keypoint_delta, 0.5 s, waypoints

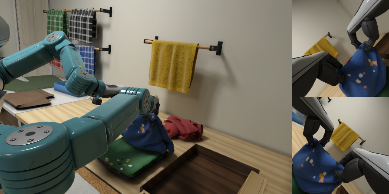R 42 277 675, 19 87 45, 34 -48 81, 4, tips 19 40 122, 21 60 125, 5 59 124. L -53 277 748, 37 88 31, -68 48 -55, 4, tips 13 -39 123, 22 -58 125, 4 -58 126. Base. Camera 462, 2 28 96, 100 -8 0

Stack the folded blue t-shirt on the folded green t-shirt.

R445583430505493513502496504t499516493i500486495m500495498 L443584432511492508504495502t504480492i498514494m500508496 B500500500
